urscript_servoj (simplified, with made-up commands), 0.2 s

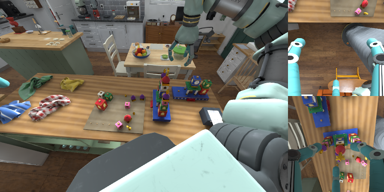R joints 129 63 -108 100 -125 135 53, 434 -414 417, 2 -10 -100, -38 92 -10, 74, tips 0 -44 146, 39 22 147, -39 23 147. L joints 136 49 -94 104 -109 144 -86, 371 259 532, 0 0 -100, 0 -100 0, 142, tips 0 82 147, 71 -41 147, -71 -41 147. Torso joints 499. Base. Head -26 49. Camera 95 -35 670, 58 -28 -76, -44 -90 0
right: servoj([2.2565, 1.0984, -1.8870, 1.7538, -2.1884, 2.3522, 0.9292])
right: rq_move(123)
right: set_thumb([0.000, -0.044, 0.146])
right: set_index([0.039, 0.022, 0.147])
right: set_middle([-0.039, 0.023, 0.147])
left: servoj([2.3774, 0.8473, -1.6469, 1.8107, -1.8967, 2.5158, -1.4944])
left: rq_move(0)
left: set_thumb([0.000, 0.082, 0.147])
left: set_index([0.071, -0.041, 0.147])
left: set_middle([-0.071, -0.041, 0.147])
set_torso([0.499])
set_base([0.000, 0.000, 0.0000])
set_head([-0.4516, 0.8620])

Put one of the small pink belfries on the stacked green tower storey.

right: servoj([2.2009, 1.0180, -1.7896, 1.8599, -2.1061, 2.3123, 0.9859])
right: set_thumb([0.000, -0.045, 0.147])
set_base([0.000, 0.000, 0.0001])
set_head([-0.4497, 0.8621])
